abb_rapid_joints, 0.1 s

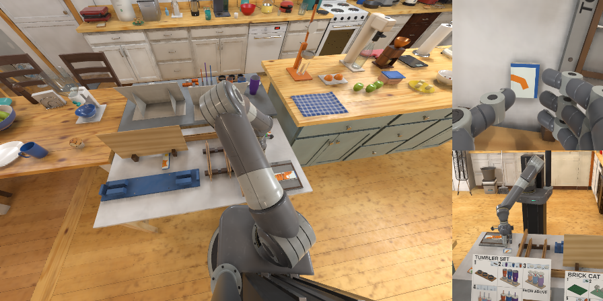R joints -38 54 -47 113 48 49 101, 551 -3 76, 0 0 -100, -95 -32 0, 29, tips 0 -28 176, 30 25 178, 0 25 178, -30 25 178. Torso joints 782. Base. Camera 12 160 899, 56 2 -83, 3 -100 0
MoveAbsJ [-37.7,54.3,-46.6,112.8,48.1,49.3,101.1], vmax, fine, tool0;
g_MoveTo 29.5;
Set_thumb [0.0,-27.5,175.8];
Set_index [30.3,25.3,178.1];
Set_middle [0.0,25.3,178.1];
Set_ring [-30.3,25.2,178.1];
Set_torso [781.6];
Set_base [0.0,0.0,0.0];

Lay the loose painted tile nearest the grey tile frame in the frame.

MoveAbsJ [-37.1,54.6,-45.8,112.8,49.5,48.3,100.4], vmax, fine, tool0;
g_MoveTo 29.6;
Set_thumb [0.0,-27.7,175.7];
Set_index [30.3,25.4,178.0];
Set_middle [0.0,25.3,178.0];
Set_ring [-30.3,25.3,178.0];
Set_base [0.1,0.0,0.0];
